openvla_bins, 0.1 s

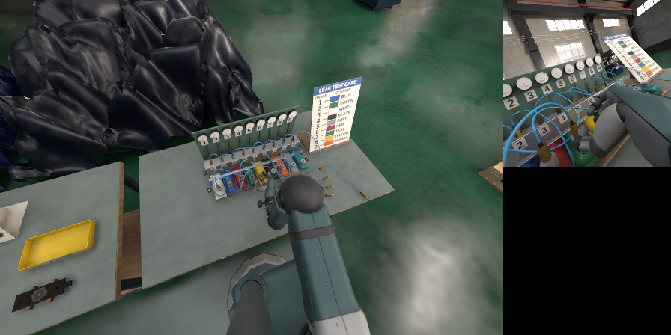R 27 51 846, -68 -36 63, 60 -77 21, 12, tips 18 28 106, 17 66 107, 6 43 73. Base. Head 70 60. Camera 1643, 0 -50 -87

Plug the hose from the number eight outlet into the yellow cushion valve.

140 128 121 126 140 124 23 128 131 127 129 126 127 128 129 127 128 128 128 128 128
